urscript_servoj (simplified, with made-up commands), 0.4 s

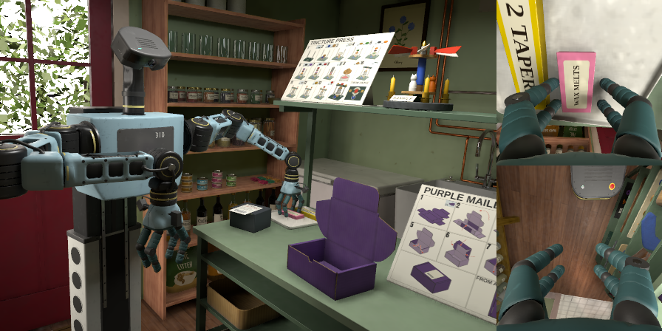R joints 89 53 -90 126 88 -90 -16, 374 -152 131, 0 0 -100, 0 100 0, 45, tips 18 -31 132, 19 31 131, -19 31 131, -19 -31 131. L joints 72 115 -104 81 104 -61 41, 176 686 21, 0 0 -100, -19 -98 0, 56, tips 19 36 131, 19 -36 131, -19 -36 131, -19 36 131. Torso joints 732. Base. Camera 1052 -709 518, -61 77 -18, 78 63 4
right: servoj([1.5448, 0.9170, -1.5731, 2.2031, 1.5402, -1.5625, -0.2810])
right: rq_move(152)
right: set_thumb([0.018, -0.031, 0.132])
right: set_index([0.019, 0.031, 0.131])
right: set_middle([-0.019, 0.031, 0.131])
right: set_ring([-0.019, -0.031, 0.131])
left: servoj([1.2479, 2.0091, -1.8155, 1.4171, 1.8144, -1.0693, 0.7107])
left: rq_move(126)
left: set_thumb([0.019, 0.036, 0.131])
left: set_index([0.019, -0.036, 0.131])
left: set_middle([-0.019, -0.036, 0.131])
left: set_ring([-0.019, 0.036, 0.131])
set_torso([0.732])
set_base([0.000, 0.000, 0.0000])

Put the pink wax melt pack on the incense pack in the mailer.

right: set_middle([-0.019, 0.030, 0.131])
right: set_ring([-0.019, -0.030, 0.131])
left: servoj([1.2482, 2.0082, -1.8169, 1.4166, 1.8141, -1.0670, 0.7108])
left: rq_move(149)
left: set_thumb([0.019, 0.031, 0.131])
left: set_index([0.019, -0.031, 0.131])
left: set_middle([-0.019, -0.031, 0.131])
left: set_ring([-0.019, 0.031, 0.131])
set_base([0.000, 0.000, -0.0001])
